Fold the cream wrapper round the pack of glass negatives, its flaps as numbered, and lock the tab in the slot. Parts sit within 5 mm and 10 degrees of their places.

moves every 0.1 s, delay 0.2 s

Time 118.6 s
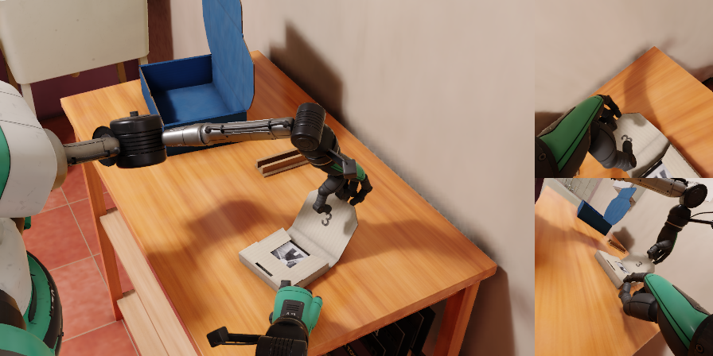C538 R513727439509591541518459589000t532578595i528610622m505540564r490538559l478537554e486680317 L538705487487599493414485451029t516484607i516423608m506457574r490459566l479461560e444675502

Ri498487504 L524538530i499497500
L512541525501500499500
L503536519
L499527513501500498500i500499500
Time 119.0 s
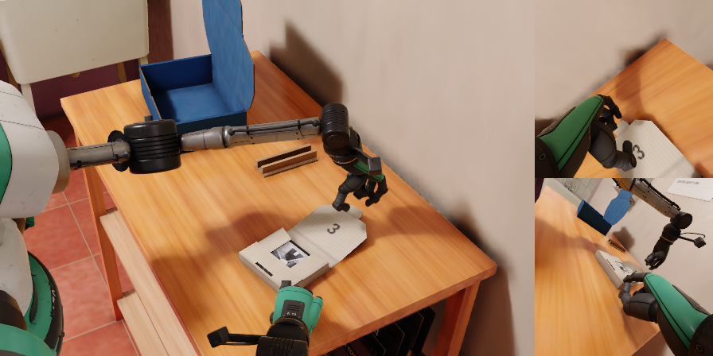C538 R513727439508591541518459589000t532578595i529611621m505540564r490538559l478537554e486680317 L548716498481598489415479451028t516484607i516424607m506457575r490459566l479461560e451673494

L498516508
L499509503
Ri499487503 L500504501
hold
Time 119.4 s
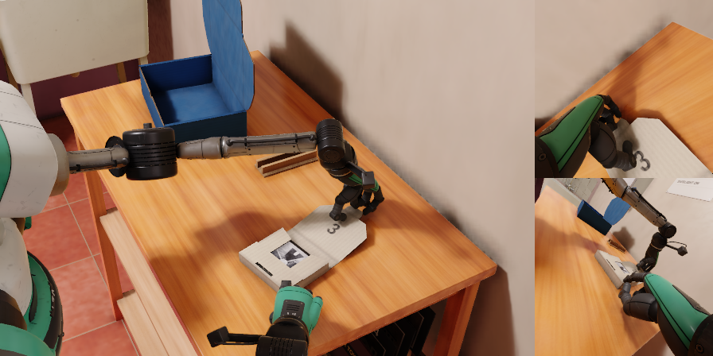C538 R513727439508591541518459589000t532578595i528611621m505540564r490538559l478537554e486680317 L548726503483598490415481451029t516484607i516423607m506457575r490459566l479461560e450677494

Ri499486503
Ri498486504
hold
Ri498485504 L498502500
L492504499
R500511498 L489505498
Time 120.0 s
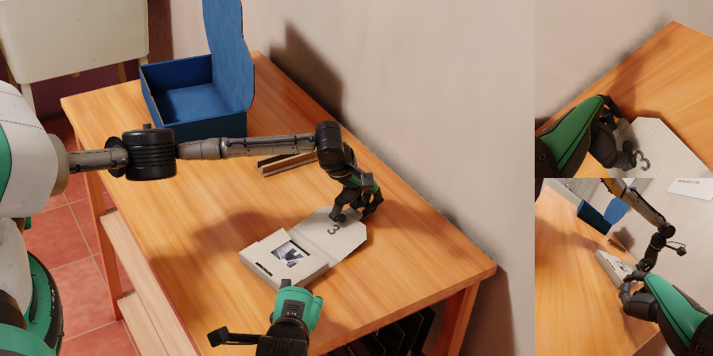C538 R513727439508591540518459589000t532578595i529611621m505540564r490538559l478537554e486680317 L548726503484598491415481451029t516484607i516423607m506457575r490459566l479461560e449677494

Ri498484505 L490504496501500498500e486506513
R499511498 L493502496503500495500
Ri497484505 L497500497504500492500t501500500
L499500498505500491500
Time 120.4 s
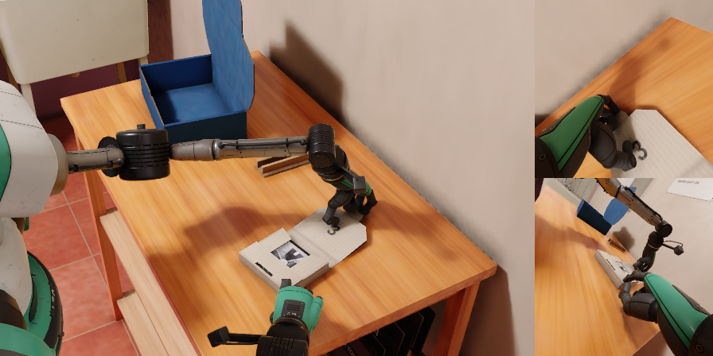C538 R513727439508591541518459589000t532578595i529610621m505540564r490538559l478537554e486680317 L544727502485598491415483451029t516484607i516423607m506457575r490459566l479461560e445680498

L499500498506500489500m500500499
L498500497507500489500
L496500496506501490500i500502499
L495500494504501492500i500503499
